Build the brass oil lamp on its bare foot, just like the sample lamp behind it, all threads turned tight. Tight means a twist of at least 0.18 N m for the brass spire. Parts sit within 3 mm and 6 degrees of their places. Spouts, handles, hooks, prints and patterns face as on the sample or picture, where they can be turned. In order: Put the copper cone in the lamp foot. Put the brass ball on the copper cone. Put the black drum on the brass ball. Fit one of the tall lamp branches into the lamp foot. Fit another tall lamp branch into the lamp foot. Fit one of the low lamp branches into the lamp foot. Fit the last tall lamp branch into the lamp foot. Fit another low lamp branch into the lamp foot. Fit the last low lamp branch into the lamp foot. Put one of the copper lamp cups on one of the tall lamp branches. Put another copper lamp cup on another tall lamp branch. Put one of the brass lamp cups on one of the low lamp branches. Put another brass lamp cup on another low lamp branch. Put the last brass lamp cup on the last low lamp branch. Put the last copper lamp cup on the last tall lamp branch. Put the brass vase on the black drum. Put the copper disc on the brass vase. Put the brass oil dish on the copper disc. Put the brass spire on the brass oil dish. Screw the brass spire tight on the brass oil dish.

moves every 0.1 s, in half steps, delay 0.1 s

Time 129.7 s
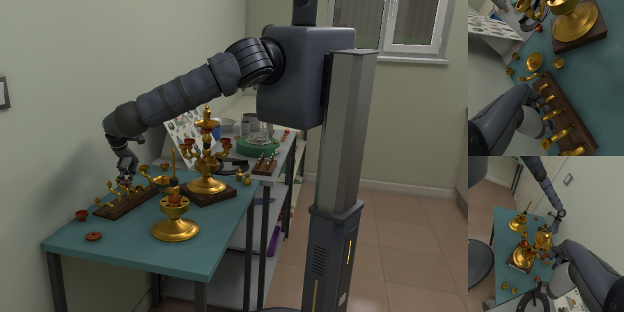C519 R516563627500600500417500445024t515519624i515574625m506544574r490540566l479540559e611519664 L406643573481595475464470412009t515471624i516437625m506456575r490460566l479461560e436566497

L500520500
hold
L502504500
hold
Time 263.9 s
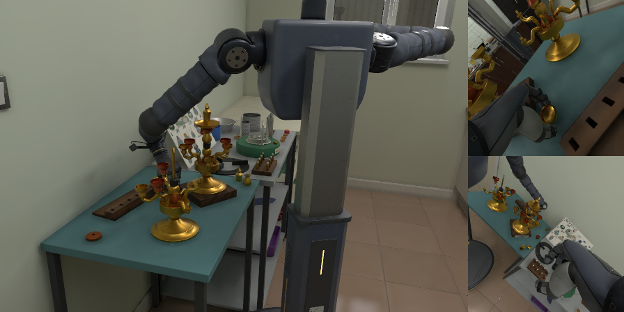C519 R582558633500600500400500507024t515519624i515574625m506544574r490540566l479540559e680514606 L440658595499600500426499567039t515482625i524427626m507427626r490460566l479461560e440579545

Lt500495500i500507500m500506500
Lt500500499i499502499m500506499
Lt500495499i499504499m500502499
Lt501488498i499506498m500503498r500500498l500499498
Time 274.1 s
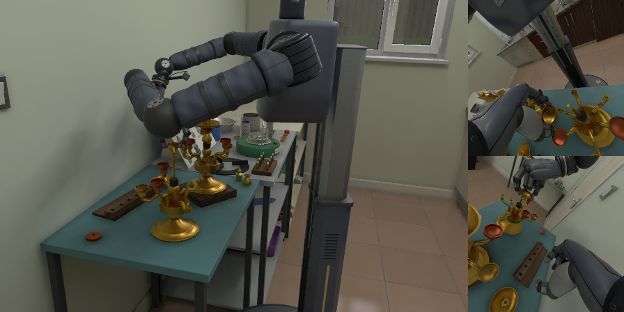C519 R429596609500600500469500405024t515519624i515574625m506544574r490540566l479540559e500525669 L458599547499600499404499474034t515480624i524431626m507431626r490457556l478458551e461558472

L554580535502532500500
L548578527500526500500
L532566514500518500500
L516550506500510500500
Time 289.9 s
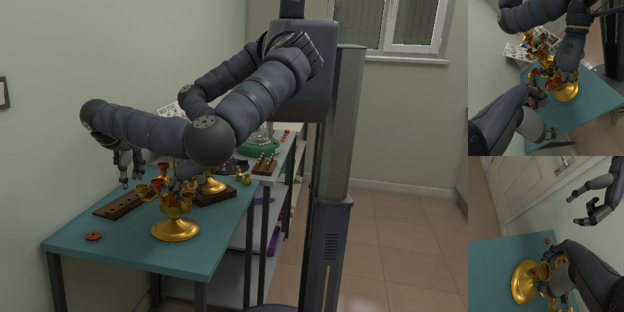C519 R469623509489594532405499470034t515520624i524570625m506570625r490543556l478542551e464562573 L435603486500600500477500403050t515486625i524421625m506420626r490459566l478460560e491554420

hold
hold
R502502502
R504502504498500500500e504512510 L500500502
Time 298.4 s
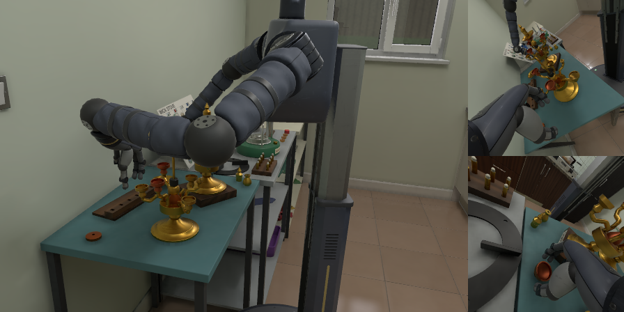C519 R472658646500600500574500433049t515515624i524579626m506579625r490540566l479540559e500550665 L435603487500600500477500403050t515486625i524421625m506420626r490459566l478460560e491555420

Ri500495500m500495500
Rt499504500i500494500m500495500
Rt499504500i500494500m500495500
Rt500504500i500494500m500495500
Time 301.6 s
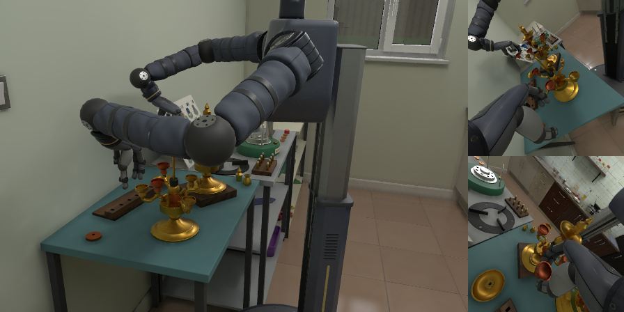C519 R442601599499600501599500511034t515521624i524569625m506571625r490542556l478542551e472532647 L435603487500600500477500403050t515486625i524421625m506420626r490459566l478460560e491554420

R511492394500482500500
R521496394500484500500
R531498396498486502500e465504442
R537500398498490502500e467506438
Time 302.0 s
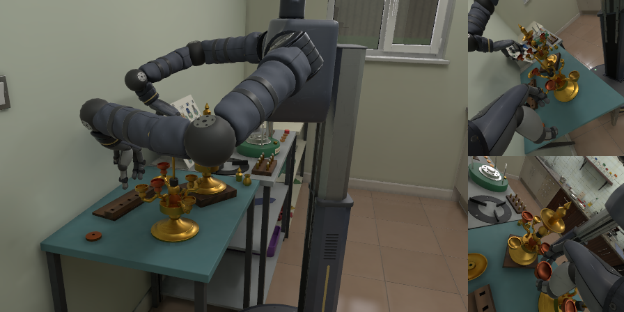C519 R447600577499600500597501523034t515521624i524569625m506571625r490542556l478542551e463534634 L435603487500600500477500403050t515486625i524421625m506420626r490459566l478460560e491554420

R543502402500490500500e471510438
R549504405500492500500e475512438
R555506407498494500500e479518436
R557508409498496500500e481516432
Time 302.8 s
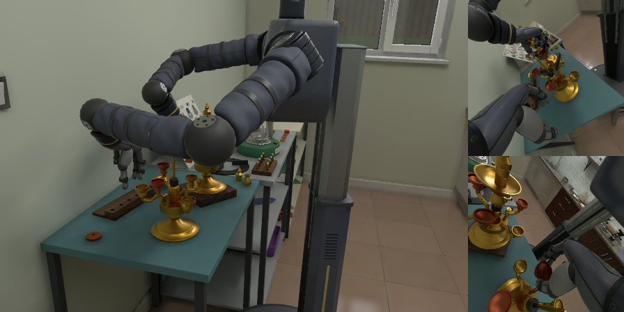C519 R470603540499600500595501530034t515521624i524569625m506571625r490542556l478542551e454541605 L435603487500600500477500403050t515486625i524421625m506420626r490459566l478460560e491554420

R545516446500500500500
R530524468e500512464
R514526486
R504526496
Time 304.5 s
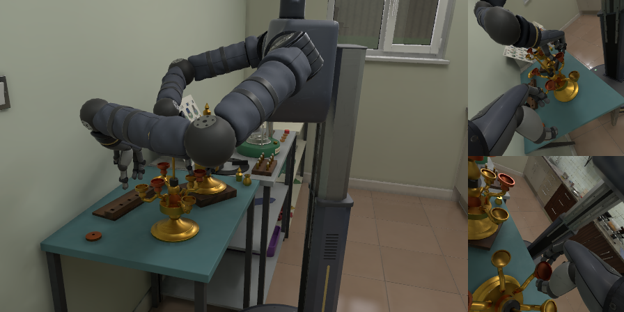C519 R476614532498600499595502530034t515521624i524569625m506571625r490542556l478542551e455547597 L435603487500600500477500403050t515486625i524421625m506420626r490459566l478460560e491554420

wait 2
Rt501507499i499496499m500496499r500501500
Rt500501500i500499500m500499500r500500499
Rt500499500i500502500m500502500r500499500
Rt500498500i500503500m500503500r500499500
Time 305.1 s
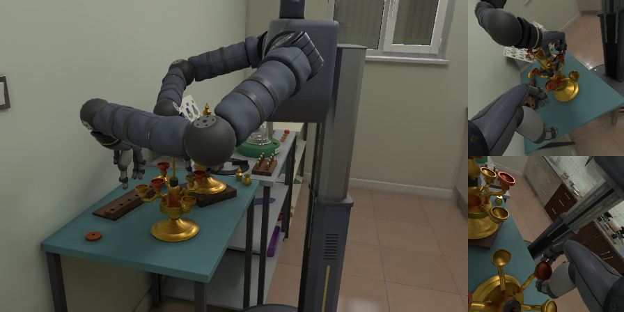C519 R476614532498600499595502530037t514519624i524571625m506572625r490541556l478542551e455548597 L435603487500600500477500403050t515486625i524421625m506420626r490459566l478460560e491554420

Rt500497500i500504500m500504500
Rt500494500i500507500m500506500r500500502l500499501
Rt500496500i500506500r500499503l501497503
Rr500499507l500498505
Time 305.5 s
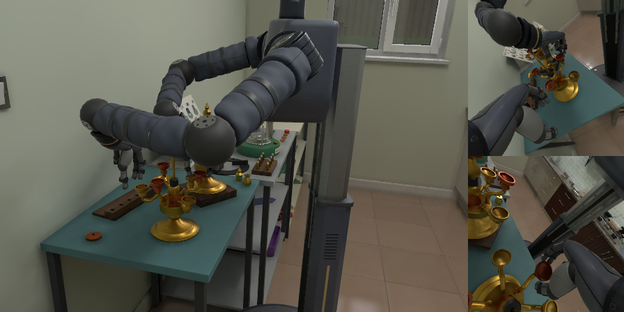C519 R476615532498600499595502530048t514515624i524578625m506578625r490541558l478540552e455548597 L435603487500600500477500403050t515486625i524421625m506420626r490459566l478460560e491554420

Rl500499503
Rt501500500l500500502
R500492500r500500502l501500502
R500478500r500500502
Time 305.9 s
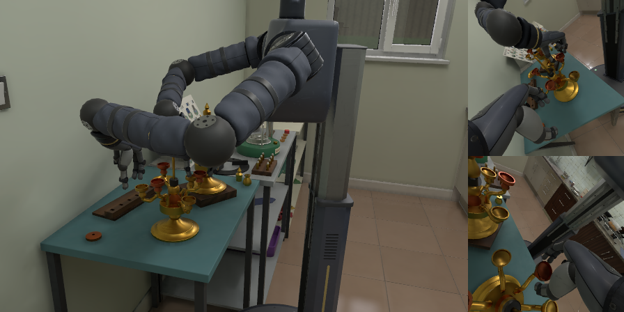C519 R476613532498600499595502530049t515514624i524579625m506579625r490540564l478539557e455547597 L435603487500600500477500403050t515486625i524421625m506420626r490459566l478460560e491554420

R504464514500504500500t500505500i500495500m500495500r500500502l501500503
R514456536500510500500
R521450558500518498500t500505500i500495500m500495500r500500501e501470574
R527444576500524498500i499498500m500499500
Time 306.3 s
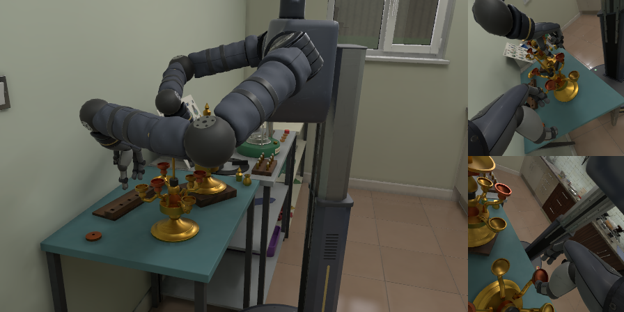C519 R479605539498600499597502523040t515519624i524574625m506574625r490540566l479539559e455543606 L435603486500600500477500403050t515486625i524421625m506420626r490459566l478460560e491554420

R531442586500526500500t500507499i499496499m500497499r500501498l500500499
R531444590500526500500t500501500i500499500m500499500r500501500l500500501
R531448592500526498500t500505499i500497499m500497499r500500499l500500499
R531452594502526498500t500498501i500501501m500501501r500500501l500500501e555466617
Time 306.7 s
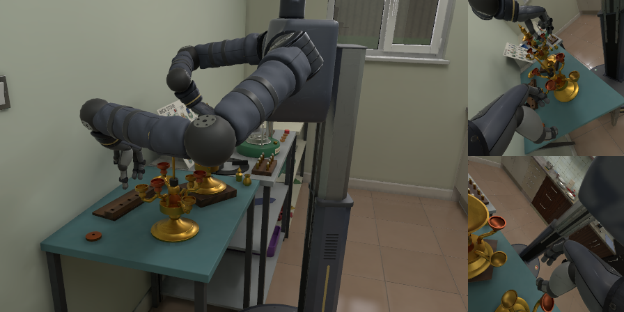C519 R485593558498600499600502504033t515523624i524571625m506572625r490541565l479539559e462536631 L435603487500600500477500403050t515486625i524421625m506420626r490459566l478460560e491554420

R529454594502524498500e565462611
R529458596500524498500r500500501e583466611
R529466600500522498500t500499500i500501500e601476609
R527472604502520498500e615480601
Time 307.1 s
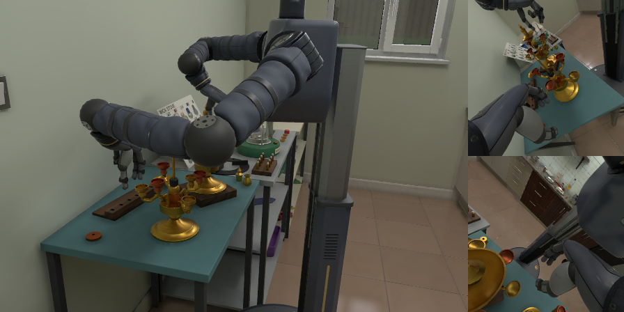C519 R492583582499600499599501484036t515521625i523573626m506573626r490540566l478539560e479529656 L435603487500600500477500403050t515486625i524421625m506420626r490459566l478460560e491554420

R523482606502516498500e625482589
R519496606502512500500e631486575
R517510600502508500500e623490555
R513524594502506498500
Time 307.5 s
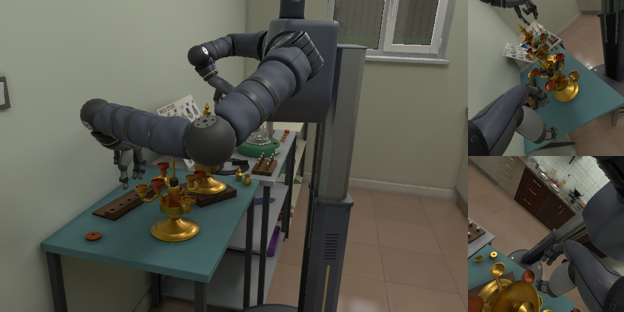C519 R496582601498600500597501476037t515521625i524573626m506573626r490540566l478539560e507526672 L435602487500600500477500403050t515486625i524421625m506420626r490459566l478460560e491554420

R509530576
R507528552
R504520528
R502508512
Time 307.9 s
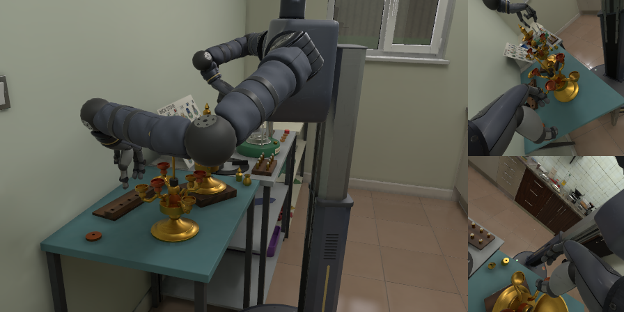C519 R498588614499600500597501475037t515521625i524573626m506573626r490540566l478539560e520526675 L435603487500600500477500403050t515486625i524421625m506420626r490459566l478460560e491554420

hold
hold
hold
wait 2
Re504510500 Le500500500
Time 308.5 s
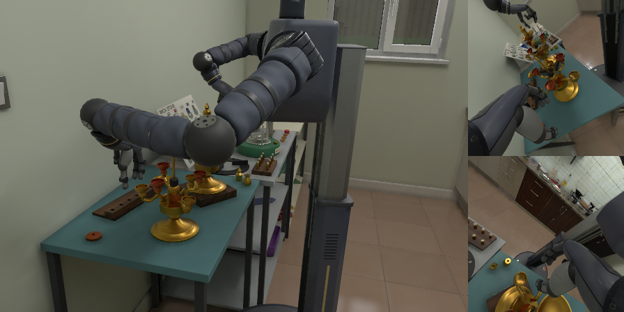C519 R498588614499600500597501475037t515521625i524573626m506573626r490540566l478539560e521526676 L435603487500600500477500403050t515486625i524421625m506420626r490459566l478460560e491554420

hold
Re506510502
R498500500e504512498
Re504514500
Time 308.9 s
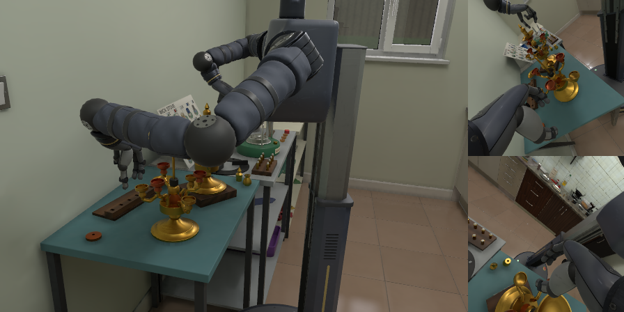C519 R498588614499600500597501475037t515521625i524573626m506573626r490540566l478539560e521528676 L435603487500600500477500403050t515486625i524421625m506420626r490459566l478460560e491554420

hold
Re506512500
Re506516500
hold
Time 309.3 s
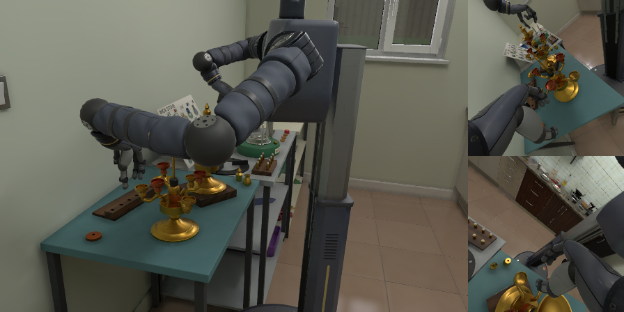C519 R498588614499600500597501475037t515521625i524573626m506573626r490540566l478539560e522530675 L435603487500600500477500403050t515486625i524421625m506420626r490459566l478460560e491554420

Re506518500
Re506520500
Re504520498
Re506526498
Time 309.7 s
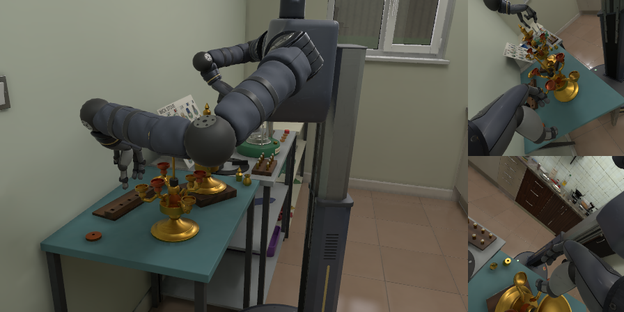C519 R498588614499600500597501475037t515521625i524573626m506573626r490540566l478539560e523534675 L435603487500600500477500403050t515486625i524421625m506420626r490459566l478460560e491554420

Re506530496
Re508532496
Re508538494
Re508548490
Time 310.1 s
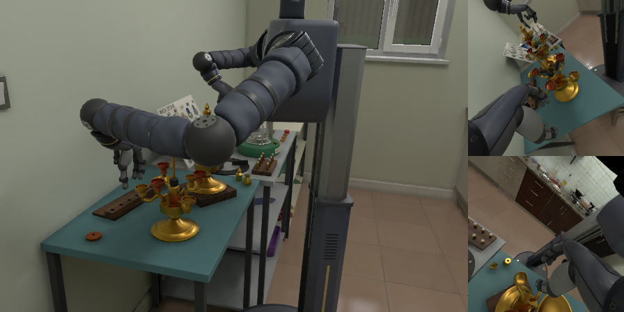C519 R498588614499600500597501475037t515521625i524573626m506573626r490540566l478539560e524541674 L435602487500600500477500403050t515486625i524421625m506420626r490459566l478460560e491554420

Re508560484
Re510566480
Re506548484
hold
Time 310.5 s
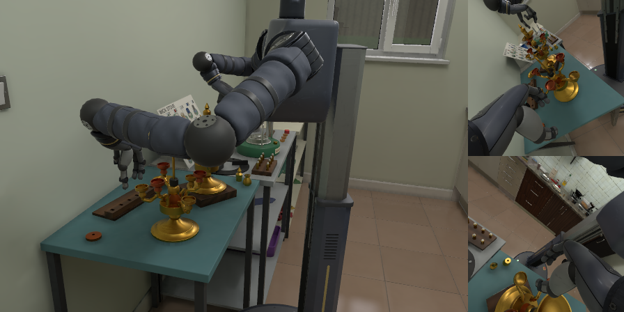C519 R498588614499600500597501475037t515521625i524573626m506573626r490540566l478539560e526553671 L435602487500600500477500403050t515486625i524421625m506420626r490459566l478460560e491554420

hold
hold
R504508508500502500500e512470512
R508520520500504500500e522432524
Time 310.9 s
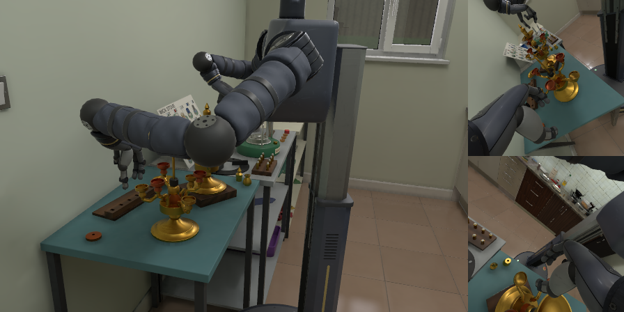C519 R498589614499600500597501474037t515521625i524573626m506573626r490540566l478539560e527551671 L435603487500600500477500403050t515486625i524421625m506420626r490459566l478460560e491554420

R516542532500506500500e524384532
R522560540500506500500e508348528
R526574540500508500500e488356514 Le500502500
R528584536498508500500e482410502
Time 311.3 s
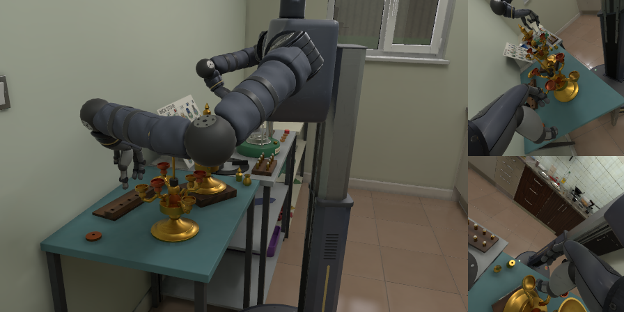C519 R502599621500600501596501471037t515521625i524573626m506573626r490540566l478539560e529524676 L436603487500600500477500403050t515486625i524421625m506420626r490459566l478460560e490555420

R530590526498510500500e492478500
R532592520500510502500e510526500
R538594514500510500500
R538594510500512500500
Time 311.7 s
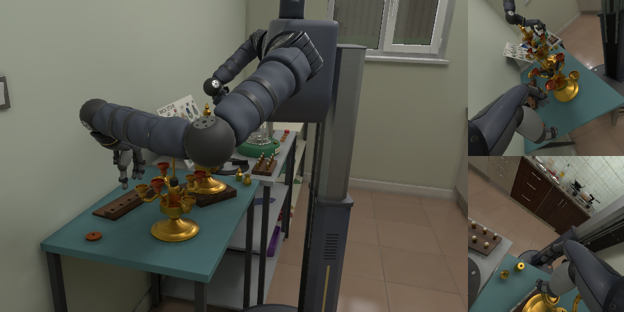C519 R508618627500600500593500464037t515521625i524573626m506573626r490540566l478539560e530527676 L435603487500600500477500403050t515486625i524421625m506420626r490459566l478460560e491554420

R536594504500512500500
R534590500500512500500
R528582498500510500500
R520570498
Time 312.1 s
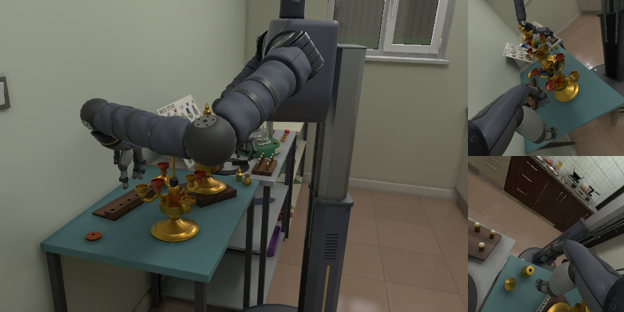C519 R517640628500600500589500455037t515521625i524573626m506573626r490540566l478539560e538542674 L435603487500600500477500403050t515486625i524421625m506420626r490459566l478460560e491554420

R510552498500502500500
R504536500500502500500
R500518500
hold
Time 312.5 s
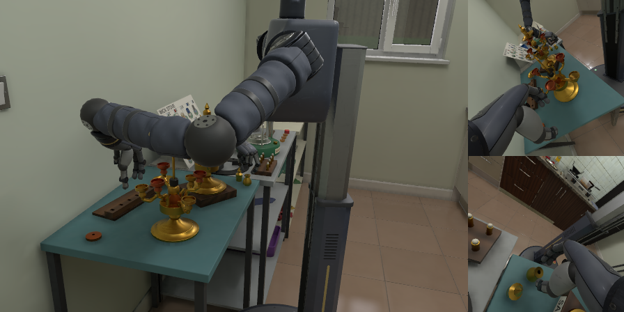C519 R518649628500600500589500454037t515521625i524573626m506573626r490540566l478539560e541550672 L435603487500600500477500403050t515486625i524421625m506420626r490459566l478460560e491554420

R500500498
hold
hold
R502508500
R502516500
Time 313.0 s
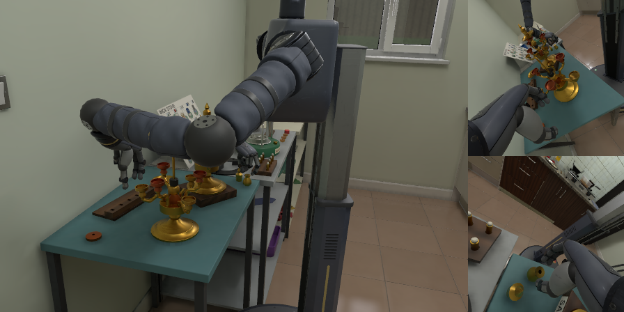C519 R518650627500600500589500454037t515521625i524573626m506573626r490540566l478539560e541551672 L435603487500600500477500403050t515486625i524421625m506420626r490459566l478460560e491554420

R502520498
R502520498
R502520500
R500516500
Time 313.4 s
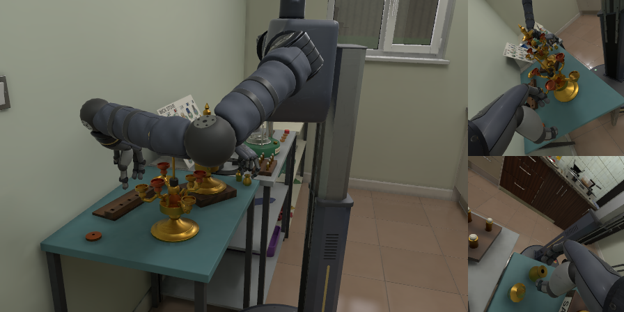C519 R519654627500600500589500454037t515521625i524573626m506573626r490540566l478539560e542555670 L435603487500600500477500403050t515486625i524421625m506420626r490459566l478460560e491554420

R500508500
R500502500
hold
Rt500506500i500494500m500494500
hold
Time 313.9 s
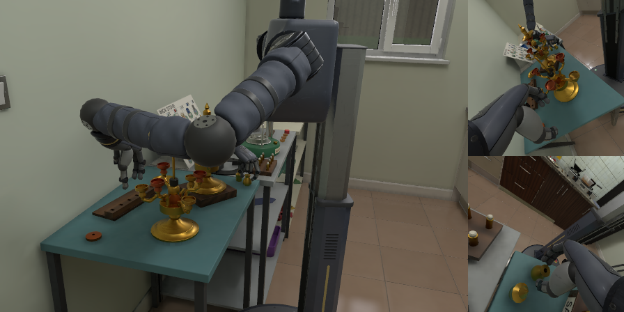C519 R519655627500600500589500454036t515521625i524573626m506573626r490540566l478539560e542556669 L435603487500600500477500403050t515486625i524421625m506420626r490459566l478460560e491554420

Rt500505500i500493500m500494500
Rt500505500i500493500m500494500
Rt500505500i500493500m500494500
Rt500505500i500493500m500494500
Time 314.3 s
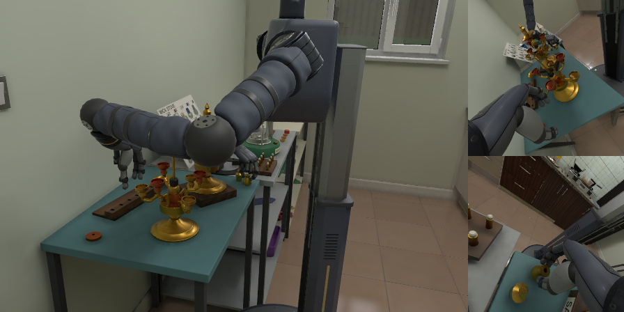C519 R518655627500600500589500454020t515528625i524563626m506564626r490540566l478539560e542556669 L435603487500600500477500403050t515486625i524421625m506420626r490459566l478460560e491554420

Rt500499500i500493500m500494500
Rt500501499i500497499m500499499
Rt501510497i499496498m500497498r500500499l500500499
Rt502519495i499495498m500494497r500500497l501500497
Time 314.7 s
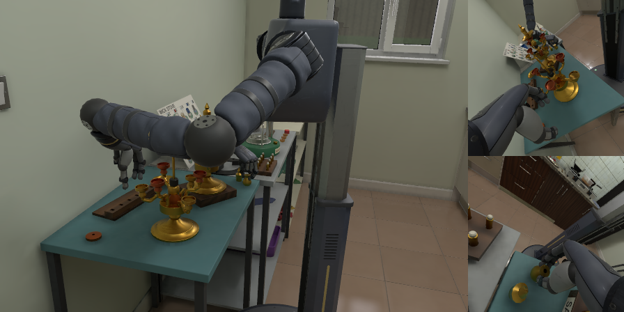C519 R519655627500600500589500454014t515529624i524558626m506560625r490540566l478539560e542556669 L435603487500600500477500403050t515486625i524421625m506420626r490459566l478460560e491554420

R500500500t502521493i498492497m500492496
Rt501519494m500491496r500500497l501501497
Ri498491496m499490495r500500497
Ri499491497r500500497l500500498
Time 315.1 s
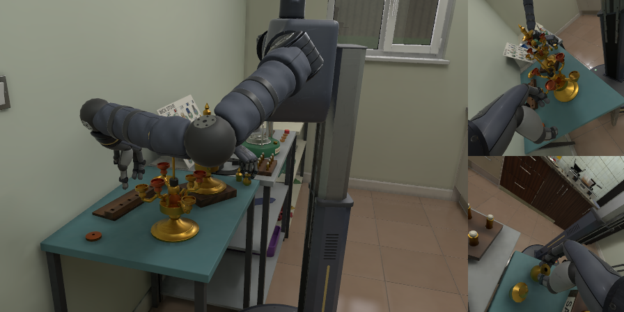C519 R518655627500600500589500454012t515532624i523558625m506560625r490540562l479540556e542556669 L435603487500600500477500403050t515486625i524421625m506420626r490459566l478460560e491554420

Rr500500497l500500498
hold
Rr500501497l500501498
R500494500
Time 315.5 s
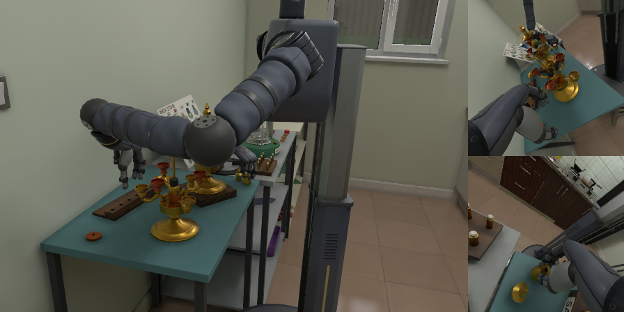C519 R518655627500600500589500454011t515532624i524557625m505560625r490540559l479540554e542556669 L435603487500600500477500403050t515486625i524421625m506420626r490459566l478460560e491554420

R500480500
R498462498m500489495r499501498l500501498
R498448494500498500500
R496440488500496500500
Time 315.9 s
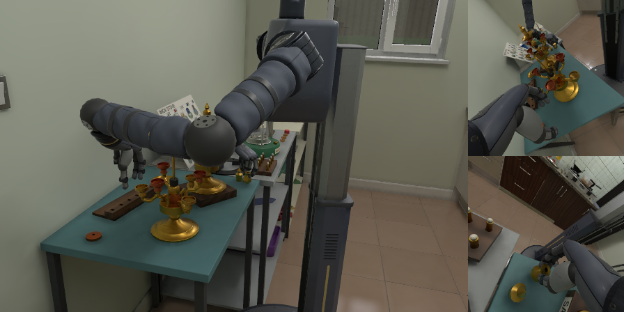C519 R518648627500600500589500454011t515532624i524557625m505560625r490542556l478541551e541550672 L435603487500600500477500403050t515486625i524421625m506420626r490459566l478460560e491554420

R494442482500494500500
R490440478500492500500
R486432474500490500500
R484422468500490500500
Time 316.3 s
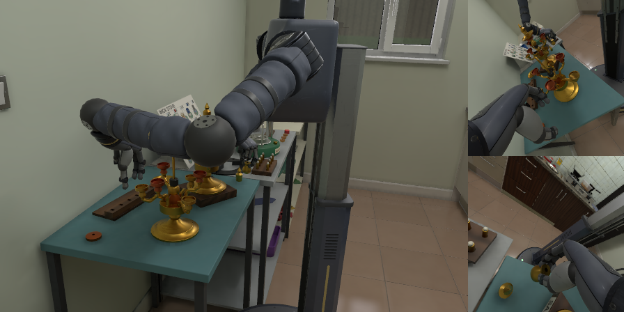C519 R517637623500600500591500459011t515532624i524557625m505560625r490542556l478542551e537542674 L435603487500600500477500403050t515486625i524421625m506420626r490459566l478460560e491554420

R482412462500488500500
R478406460500486500500
R476406460500486500500
R474408458500484500500
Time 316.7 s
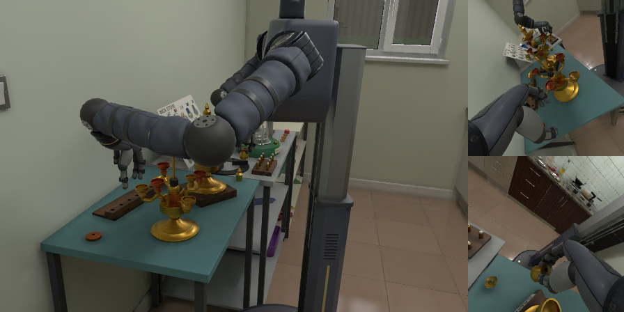C519 R512615614499600500595501469011t515532624i524557625m505560625r490542556l478542551e533541675 L435603487500600500477500403050t515486625i524421625m506420626r490459566l478460560e491554420

R472408456500484500500
R468408456500482500500
R467410454500482500500
R465418454500482498500t503517495r500501500e405568453
